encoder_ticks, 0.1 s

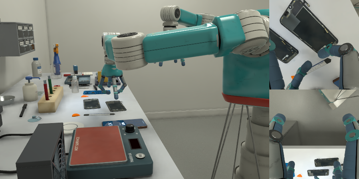R joints 97 24 -67 89 95 -97 -5, 418 9 175, 0 0 -100, 0 100 0, 126, tips 0 -73 123, 72 0 123, 0 72 123, -72 0 123. L joints 68 51 -56 85 -100 94 -86, 534 272 62, 0 0 -100, -65 -76 0, 20, tips 0 18 112, 96 0 109, 0 -15 111, -96 0 108. Torso joints 365. Camera -94 992 319, 56 -79 -24, -81 -58 0
3147,2324,1290,3066,3130,948,1993,126,0,-73,123,72,0,123,0,72,123,-72,0,123,2824,2634,1406,3015,906,3113,1072,20,0,18,112,96,0,109,0,-15,111,-96,0,108,365

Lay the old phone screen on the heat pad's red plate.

3147,2324,1290,3066,3130,948,1993,126,0,-73,123,72,0,123,0,72,123,-72,0,123,2841,2583,1392,2973,893,3109,1087,62,0,39,120,97,0,108,0,-42,122,-96,0,108,365
